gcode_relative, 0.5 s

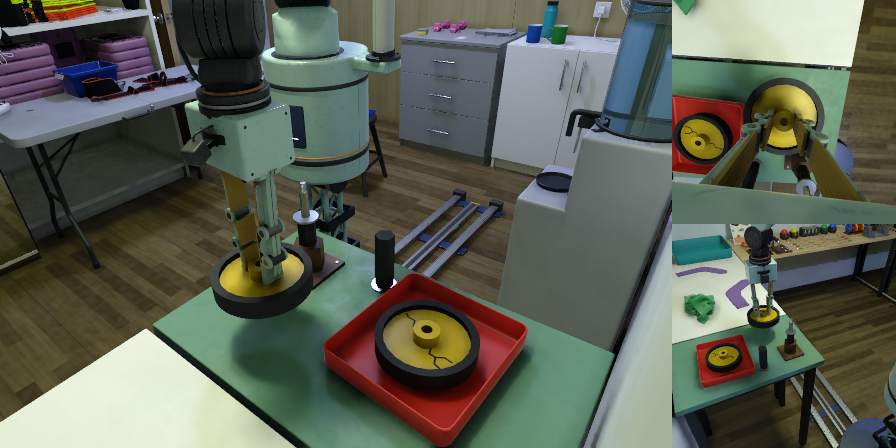R 625 416 148, 0 0 -100, -9 -100 0, 38. Camera 979 869 553, -65 -55 -53, -62 78 -5

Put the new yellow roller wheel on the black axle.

G91 G1 X-33.4 Y-12.3 Z103.3 A0.0 B0.0 C0.0 S28.9
